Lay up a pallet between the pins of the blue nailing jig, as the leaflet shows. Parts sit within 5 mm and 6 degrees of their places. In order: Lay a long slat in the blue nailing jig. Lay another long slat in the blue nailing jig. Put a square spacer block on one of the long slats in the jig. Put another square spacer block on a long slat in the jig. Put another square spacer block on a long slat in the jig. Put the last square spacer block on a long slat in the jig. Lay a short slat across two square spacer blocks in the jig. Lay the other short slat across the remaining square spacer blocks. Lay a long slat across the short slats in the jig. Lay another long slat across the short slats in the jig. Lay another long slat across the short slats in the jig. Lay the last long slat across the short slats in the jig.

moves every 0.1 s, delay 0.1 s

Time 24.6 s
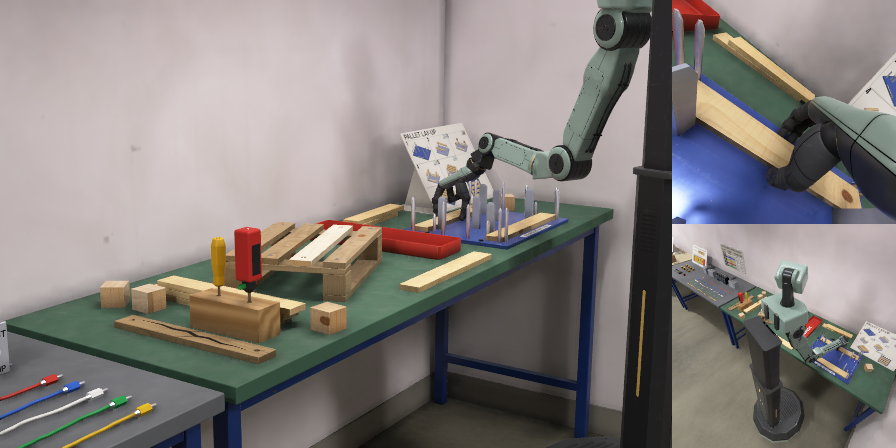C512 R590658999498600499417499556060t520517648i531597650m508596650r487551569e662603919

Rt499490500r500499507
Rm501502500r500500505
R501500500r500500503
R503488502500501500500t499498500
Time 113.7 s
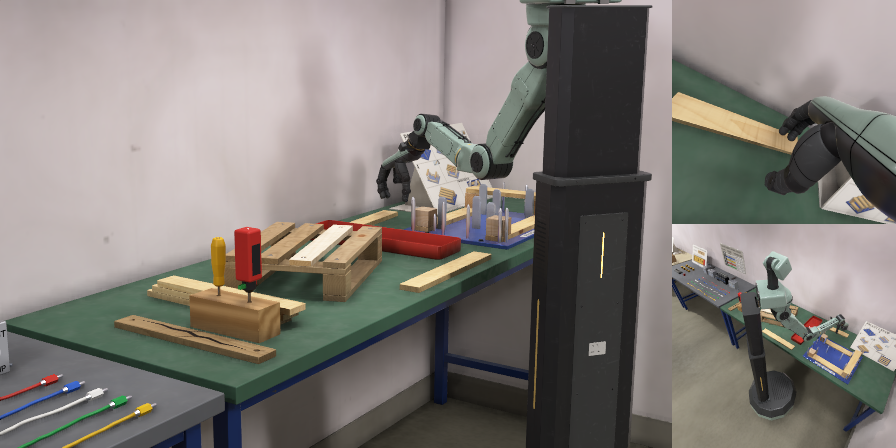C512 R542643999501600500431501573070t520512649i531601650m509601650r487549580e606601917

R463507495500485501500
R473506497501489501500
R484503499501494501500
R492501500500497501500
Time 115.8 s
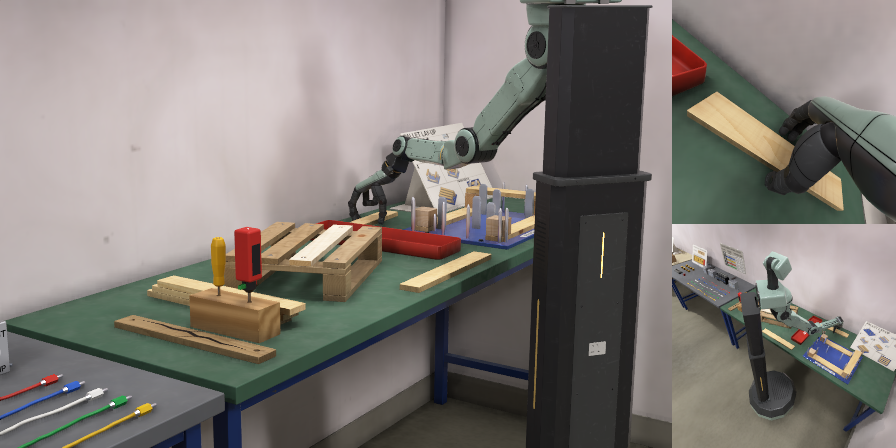C512 R524661999500600501414500551070t520512649i531601650m508601650r487549580e597592924

Rt500509500i500492500m500491500
Rt500511500i500490500m500489500
Rt500510500i500489500m500495500
Rt500503500i500495500m500495500
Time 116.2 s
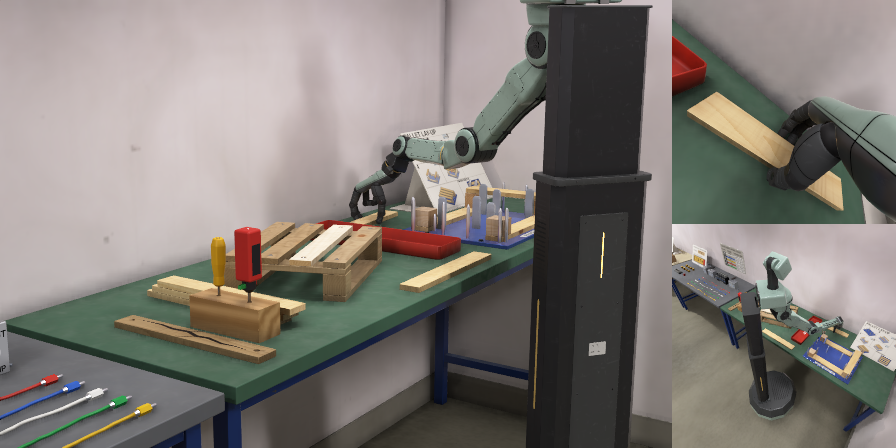C512 R524661999500600500414500551053t520519649i531592650m508591650r487549580e597592924

Rt500499500i500499500m500498500
Rt501514498i499492499m500492498r500500498
Rt502530493i499485496m500486495r500500496
Rt503541488i498480495m499481493
R501499500t503539489r500500496
R502486501500501500500t503540489i498479496m499480494r500500497
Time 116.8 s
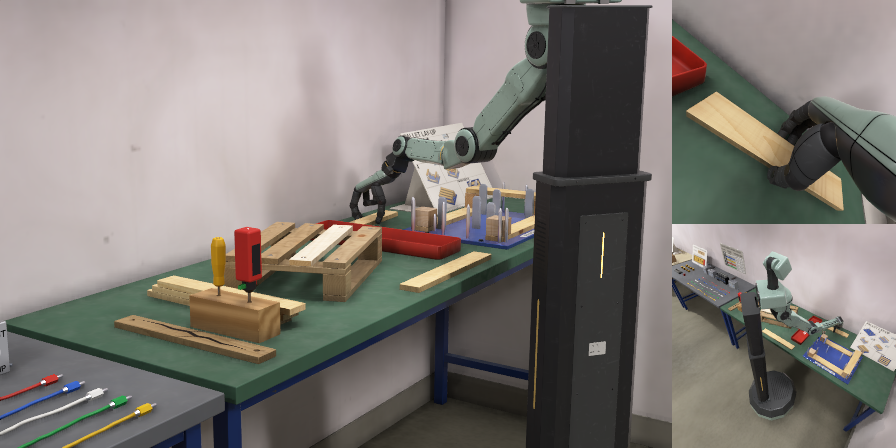C512 R524661999500600500414500551049t520521649i531589650m508589649r487549576e597592924

R506470502500503500500t503538489i498480495m500481494r500500497
R516461503500508500500t503534491i499482496m500483495r500501497
R526461503500512500500t502529493i499485497m500485496r500501497
R533467506500516500500t502524495i499488498m499488497r500501497
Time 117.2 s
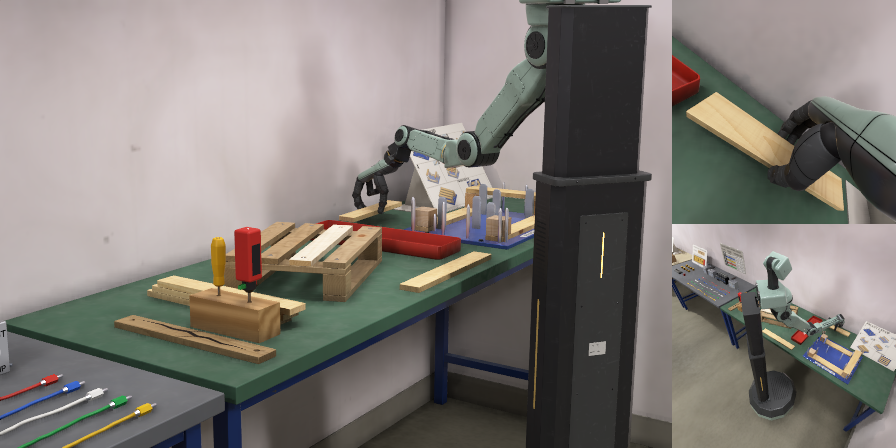C512 R527651999500600500417500556049t520521649i531589650m508589650r487549572e599595922

R537475507499518500500t502522496i499489498m499489497r500501497
R539481508499519500500t501520496i499490498r500501497
R539483508499519499500m500490497
R539484507500519499500t502522496i499489498m500489497r500501499
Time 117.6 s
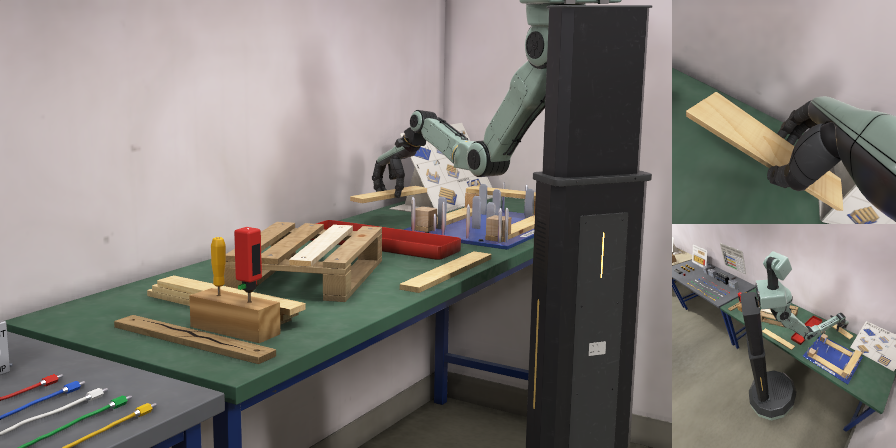C512 R543639999499600500434499575049t520521649i531589650m508589650r487551568e606601918

R539484507500519499500t502527495i498487498m500487497
R540485508499519499500t502529493i498485497m499486496
R540486508499519500500
R539489507500519500500t502528494
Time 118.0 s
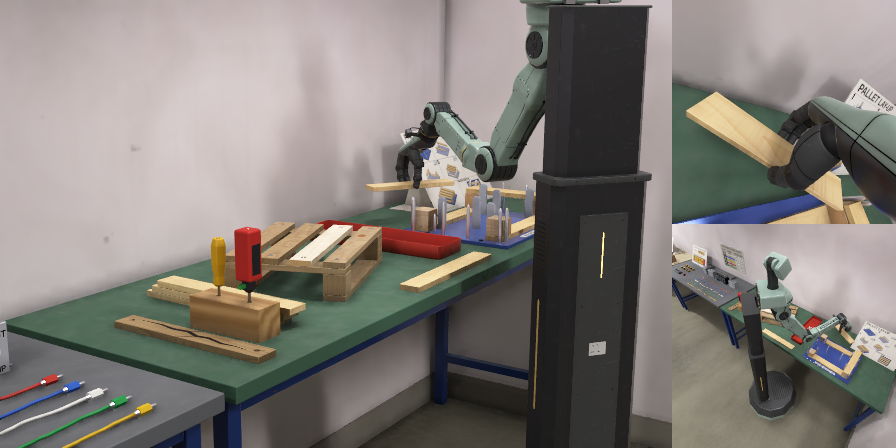C512 R560632999499600500458500591049t520521649i531589650m508589650r487552567e611604916

R540490507500519499500
R540490508500519499500
R539492508500520499500t502527494i499486497
R539494507499520499500
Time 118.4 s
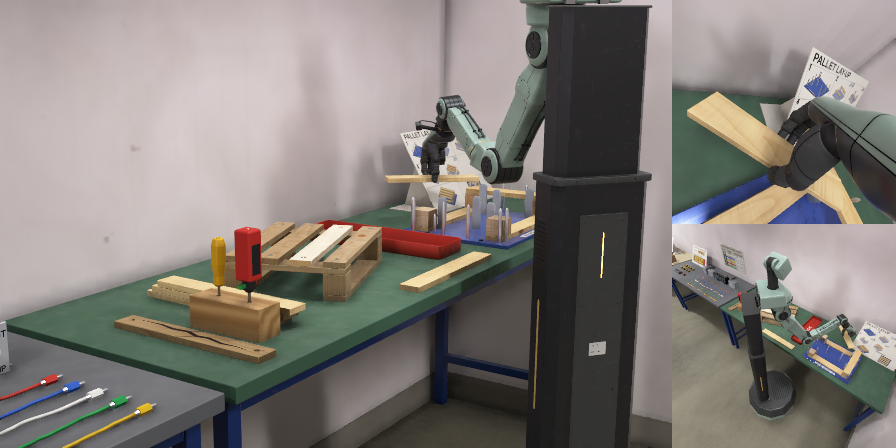C512 R575628999499600500482499598049t520521649i530589650m508589650r487552567e615605915

R540494507499519499500t502526494m500487496
R539494508500519499500
R539495508500519499500
R539497507500519499500
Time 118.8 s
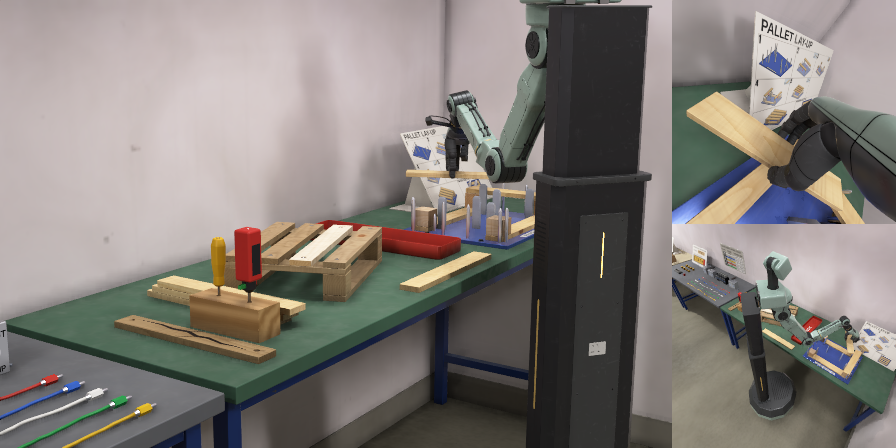C512 R592626999499600500512500599049t520521649i531589650m508589650r487552567e618605917

R540497508500519499500
R539498507500519500500
R539498507500519500500t502528494
R539499507500519499500
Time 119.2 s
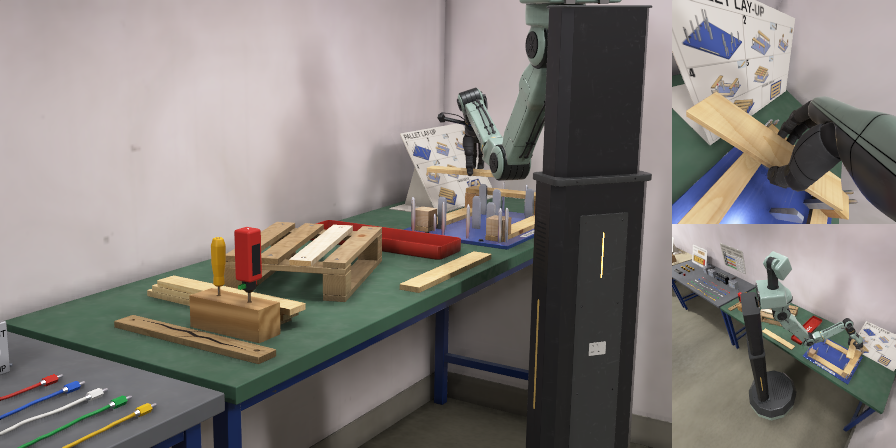C512 R611624999499600500543500590049t520521649i531589650m508589650r487552567e621603920

R539499508500519499500
R538500507500519499500
R538501507500519499500
R539500507500519499500
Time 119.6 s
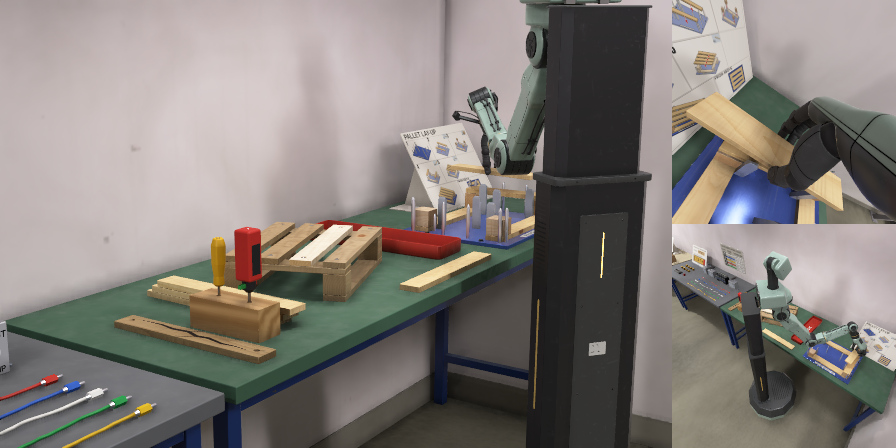C512 R629624999499600500567500574049t520521649i531589650m508589650r487552567e625600925

R538501507500518500500
R536501507500517500500
R532501506500515499500
R522500504500511499500
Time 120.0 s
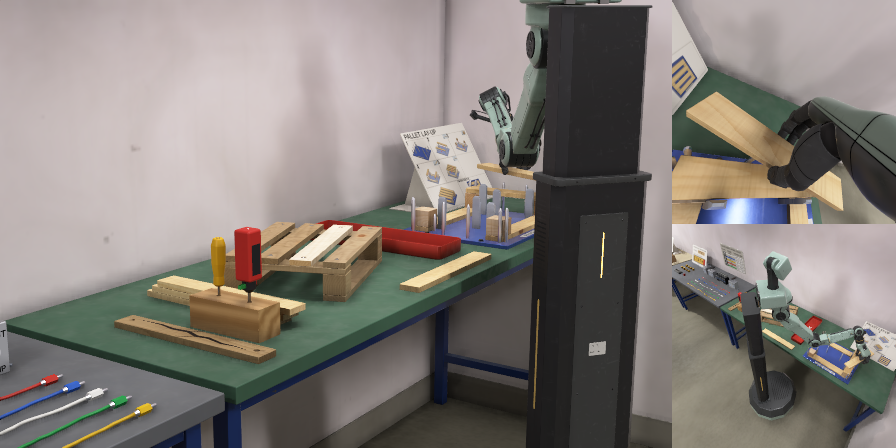C512 R645625999499600500585501552049t520521649i531589650m508589650r487552567e629595931

R514500502500507499500
R507500500
R502500500500501500500
hold
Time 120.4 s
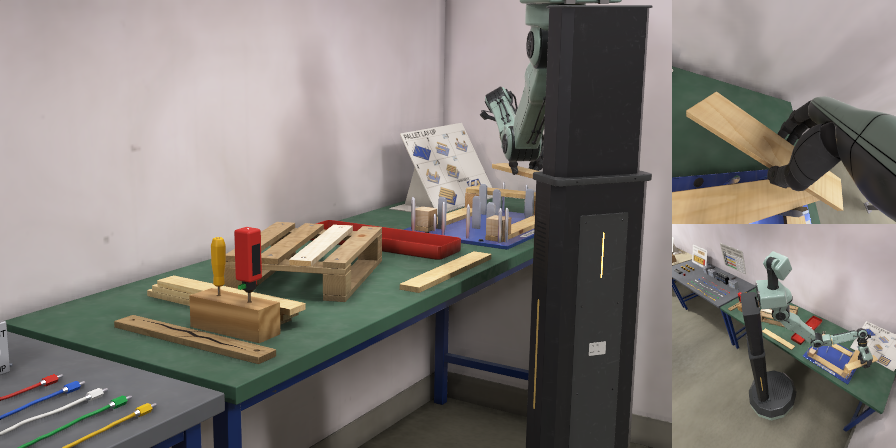C512 R653625999500600500591500542049t520521649i531589650m508589650r487552567e631592934

hold
B500500500
B497500504
B489500512
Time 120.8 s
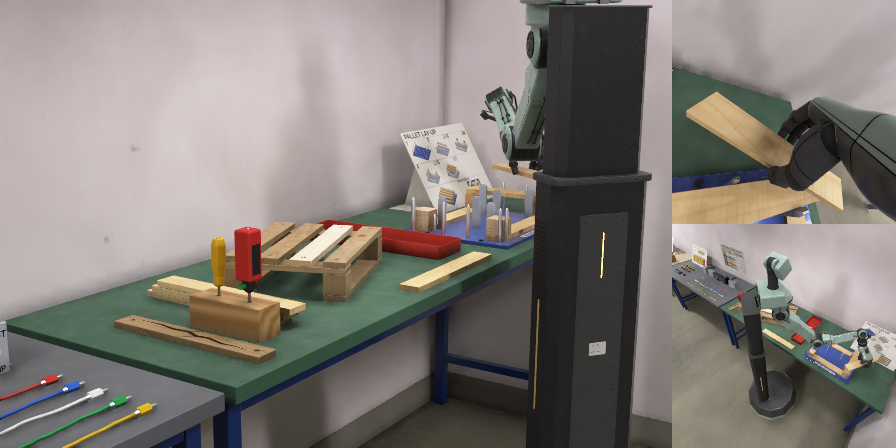C512 R652626999500600500591500542049t520521649i531589650m508589650r487552567e631592935

B479500521
R498497497 B470500526
B462500531
R501498498501500500500 B455499540
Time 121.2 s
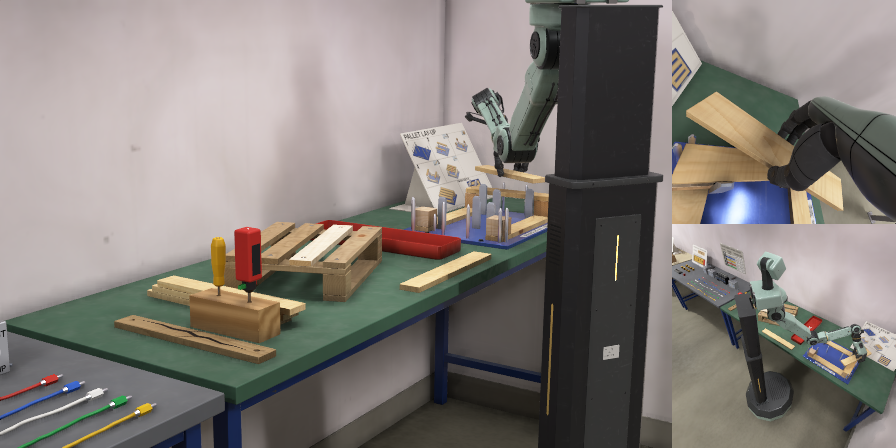C512 R637626999500600500586500550049t520521649i531589650m508589650r487552567e627592926

R501499499 B450499548
R499499499 B446499552
B444499556
B444498559
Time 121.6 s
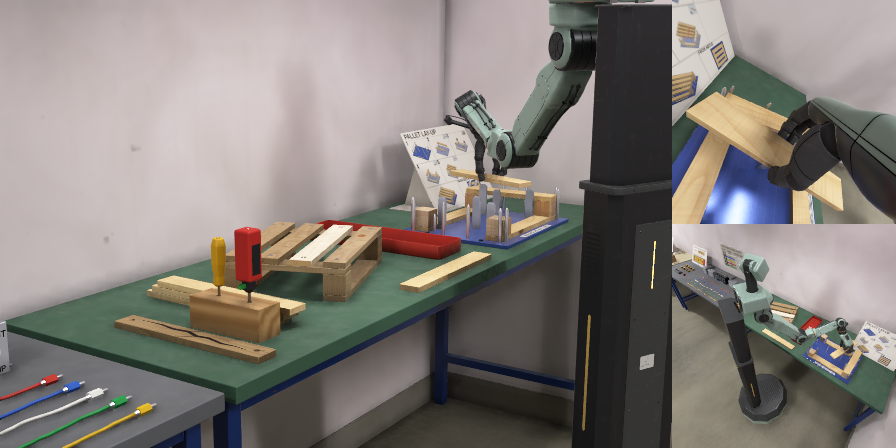C512 R617626999500600500577500563049t520521649i531589650m508589650r487552567e623592902

B446498559
B448499555
B453499550
B459499546
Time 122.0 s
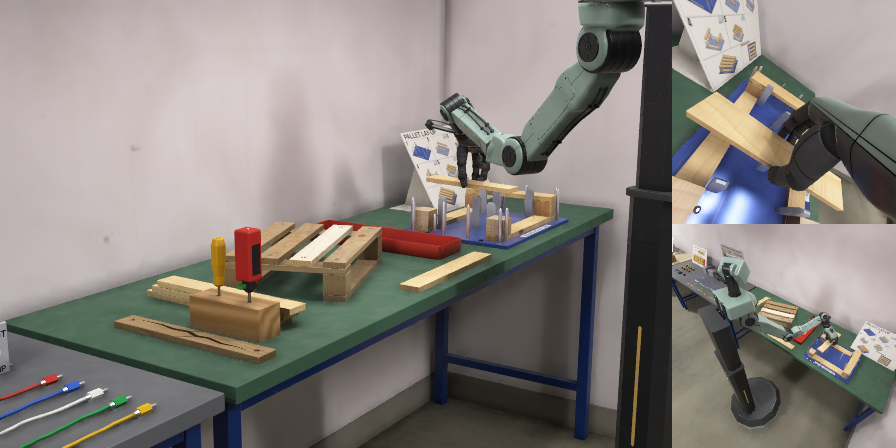C512 R600625971500600500565500576049t520521649i531589650m508589650r487552567e622592875

B466500539
B475500529
R500501502 B484500520
B493501510
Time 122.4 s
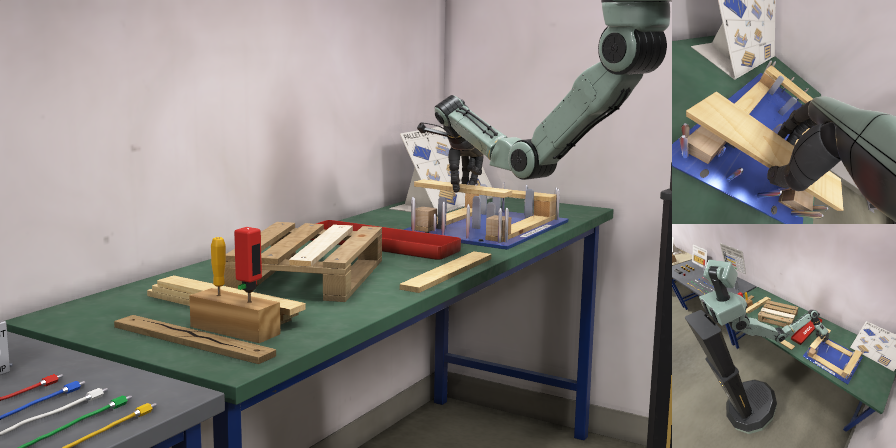C512 R592625954500600501557500582049t520521649i531589650m508589650r487552567e624592859

R501501502
hold
hold
hold
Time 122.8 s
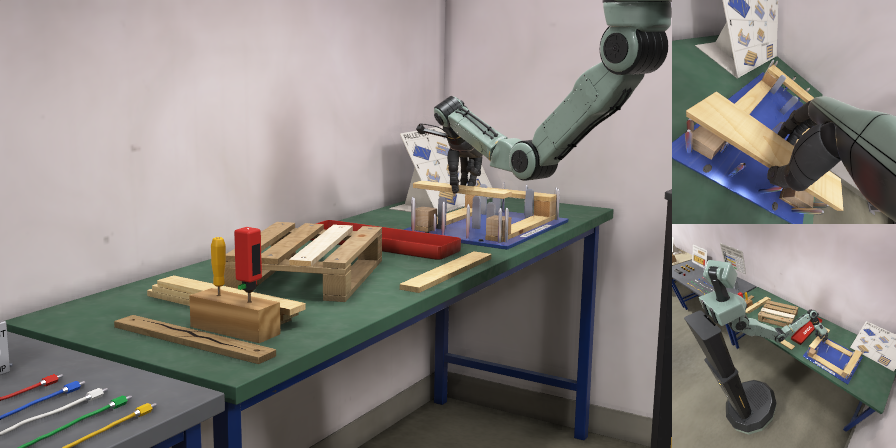C512 R591626953500600500556500583049t520521649i531589650m508589650r487552567e625592857

hold
hold
R499500501
hold
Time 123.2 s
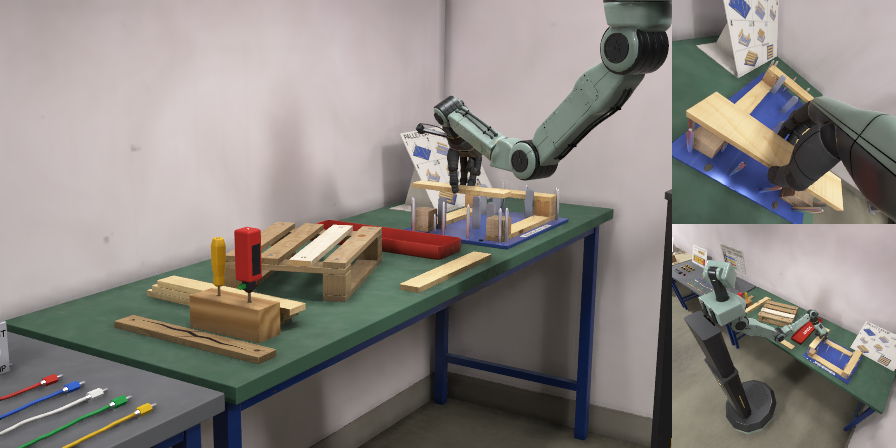C512 R591625952500600500556500583049t520521649i531589650m508589650r487552567e625592857

hold
R501502501 B500500500
R502504502499500499500
R502504502
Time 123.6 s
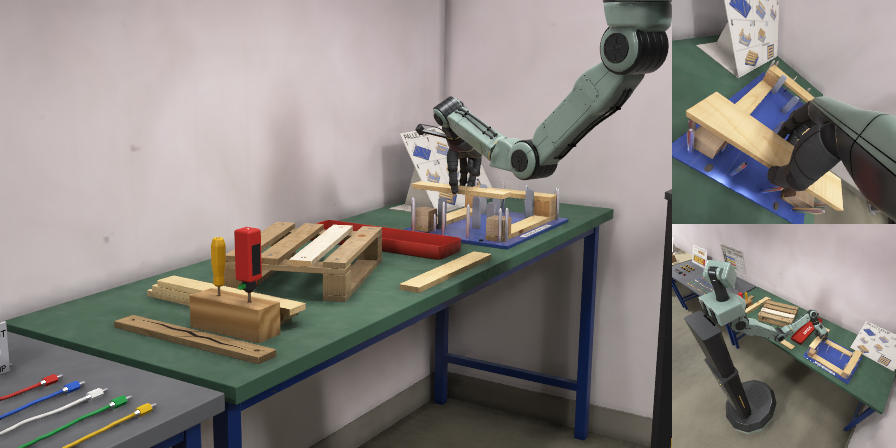C512 R591626953500600500556500583049t520521649i531589650m508589650r487552567e625592857

R501502501
R501501500
hold
hold
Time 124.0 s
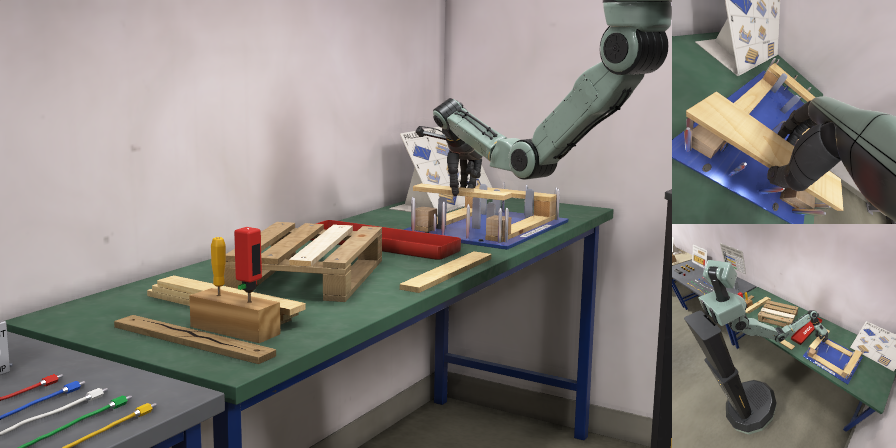C512 R591627953501600499556500583049t520521649i531589650m508589650r487552567e625592857

hold
R501510500500501500500
R501520499
R501527499
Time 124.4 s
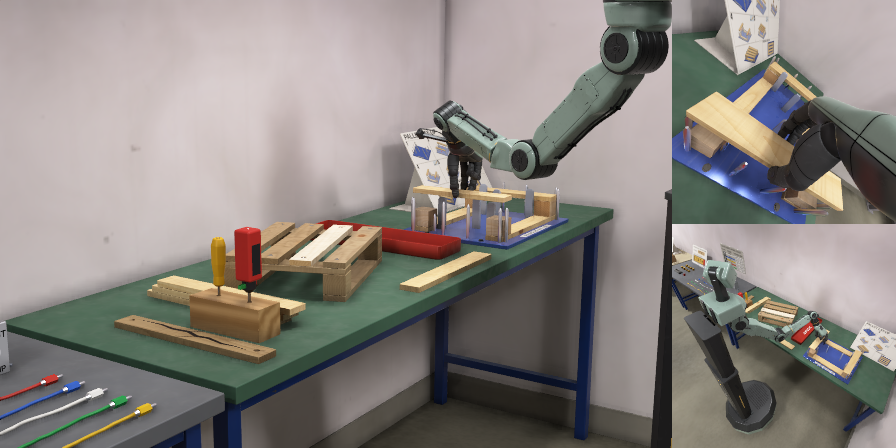C512 R592630953501600499556500583049t520521649i531589650m508589650r487552567e625592857

R500528499
R500522499t503527494
R500512500
R500505500
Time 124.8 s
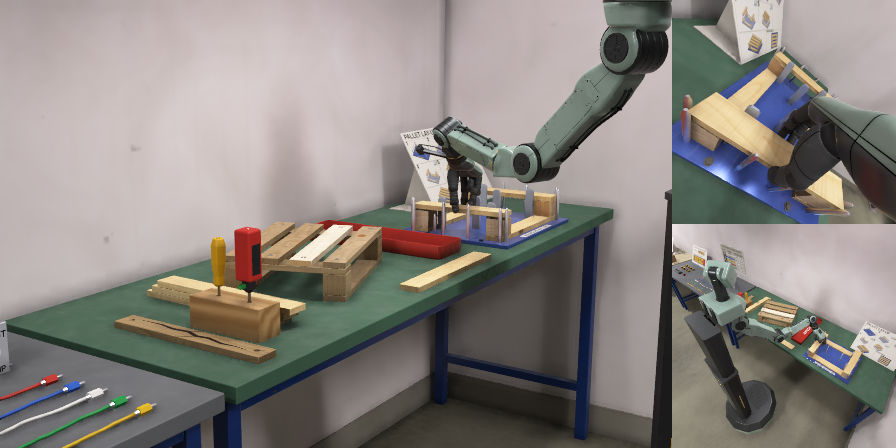C512 R592640953501600499556500583049t520521649i531589650m508589650r487552567e626594855

R501503500
hold
hold
R500501500
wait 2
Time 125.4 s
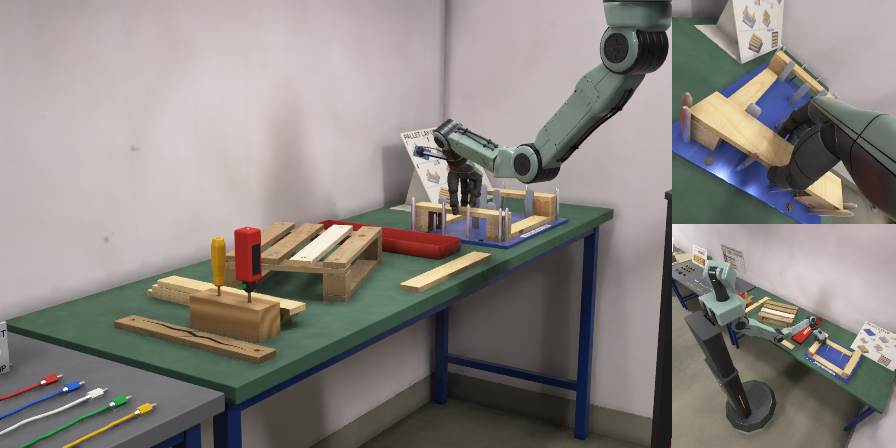C512 R592642953501600499556500583051t520519649i531589650m508589650r487552567e626594855

Rt501514498i499493499m500493499
Rt500499500i500499500m500499500
R500500500i500501500m500501500
hold
R499500499t500501500i500501500m500501500
Rt500499500i500501500m500501500
Rt500496500i500505500m500505500r500500501
Rt500493500i500510500m500510500r500498505
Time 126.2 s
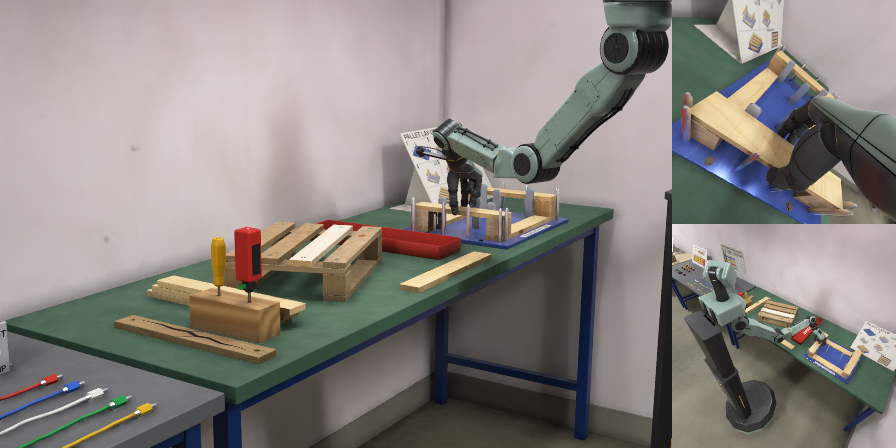C512 R592642953501600499556500583054t520518649i531591650m508591650r487552567e626594855

R500500499i500509500m500509500r500497508
R500498499i500505500m500505500r500497508
R499486496500499500500r500499506
R498473492500496500500r500500504
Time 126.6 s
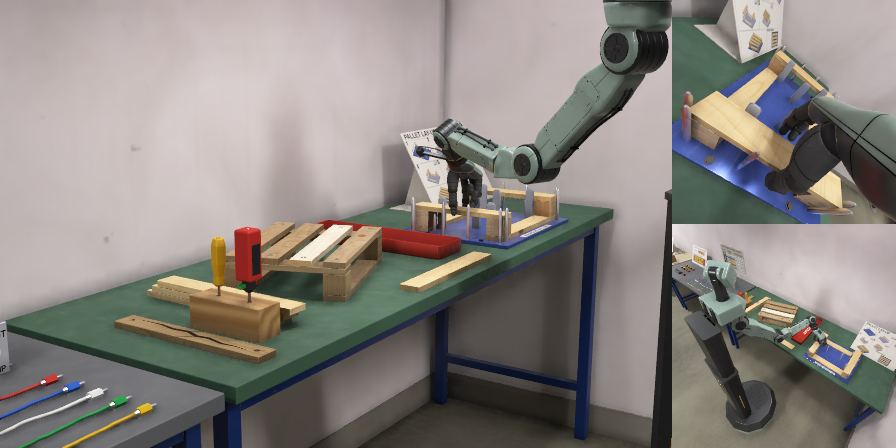C512 R592641952501600499556500583070t520512649i531601650m508601650r487548576e626594855

R496471482500492500500
R495474472500487500500
R493481465500484500500r500500501
R492489460500483500500
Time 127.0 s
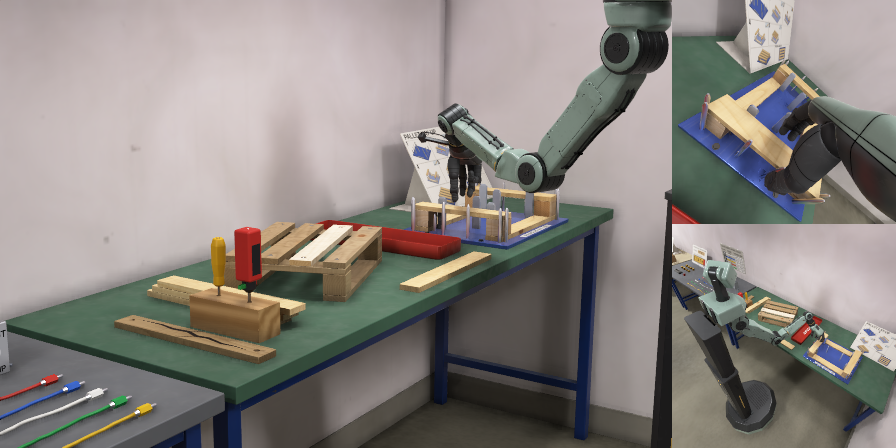C512 R590629943500600500543500590071t520511649i531601650m508601650r487548579e628599850

R491495458499482500500
R491497458499482500500
R491499459499481500500
R491501459499481500500
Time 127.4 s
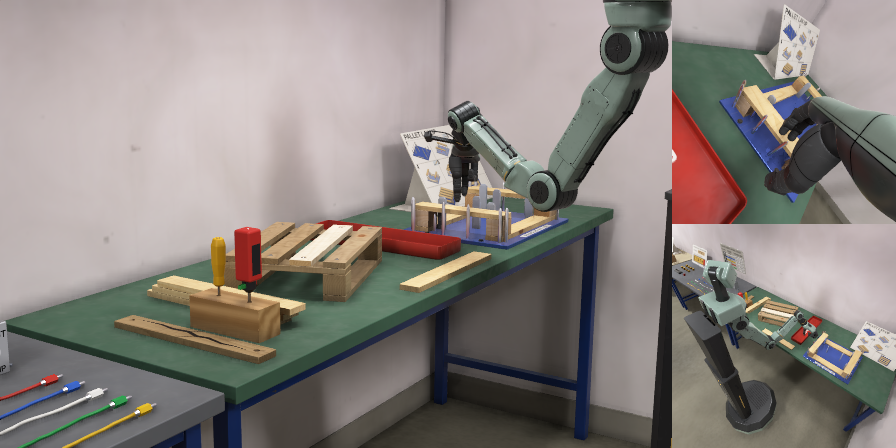C512 R586626925500600501517499598071t520511649i531601650m508601650r487548580e633608837

R491503458499482500500
R491506458499482500500
R491508458499481500500
R491510458499481500500
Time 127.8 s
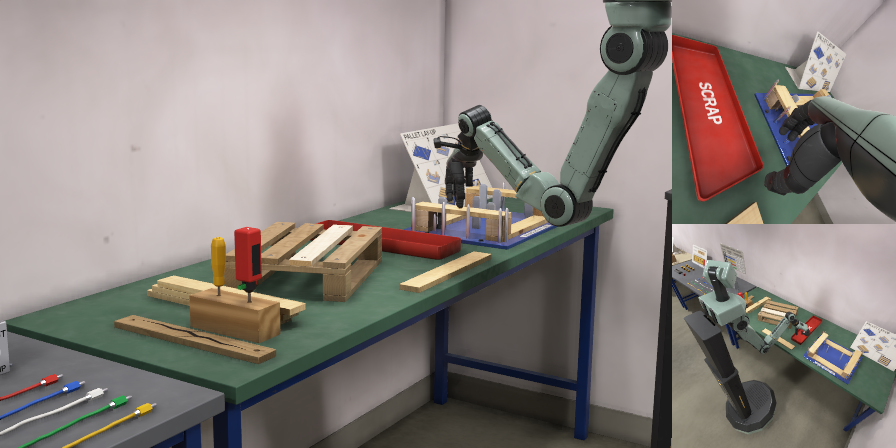C512 R583627909500600501493499600071t520511649i531601650m508601650r487548580e640615825

R491512458499481500500
R491513458499481500500
R491513458499482501500
R491514459499482501500
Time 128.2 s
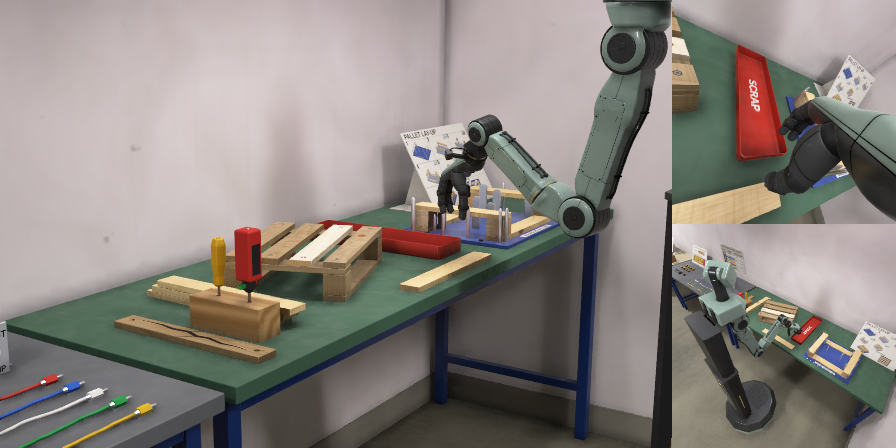C512 R579632888500600501461499592071t520511649i531601650m508601650r487548580e648620814

R491516459499481500500
R491517458499481500500
R491517458499482500500
R491518459499482500500
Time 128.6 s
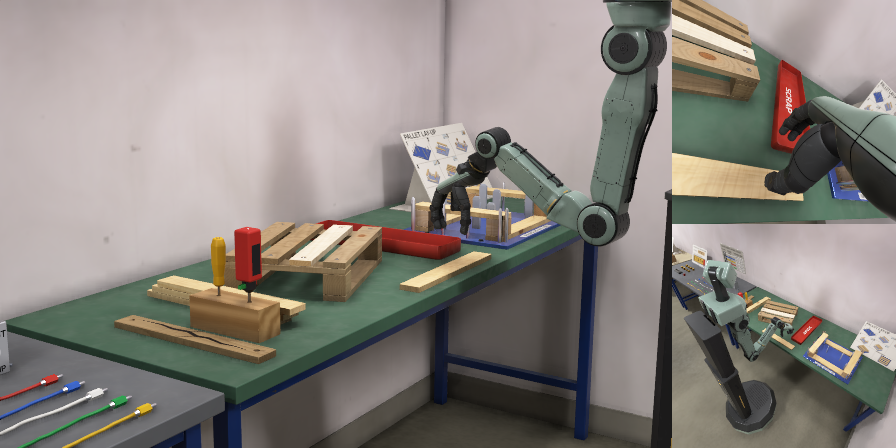C512 R576638872500600501440500580071t520511649i531601650m508601650r487548580e657622804

R492517462499483501500
R493515467499485501500
R495512476499489501500
R497508485499493500500
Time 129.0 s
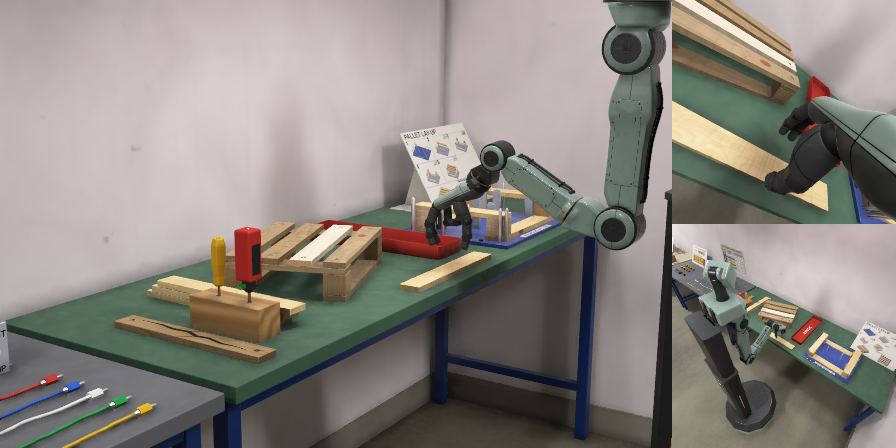C512 R572645856500600501422500562071t520511649i531601650m508601650r487548580e665623798

R498504493
R499502496499499500500
hold
hold
